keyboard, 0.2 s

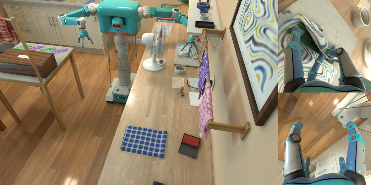R -534 986 1767, 0 100 0, 98 0 -22, 126, tips 0 -73 123, 72 0 123, 0 72 123, -72 0 123. L 492 1045 1687, -13 77 -63, -17 -64 -75, 0, tips 0 7 120, 77 0 122, 0 -5 119, -83 0 119. Base. Camera 2011, 0 69 73, 100 1 0

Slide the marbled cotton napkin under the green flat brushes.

L> d2 f3 w7 k4 j1
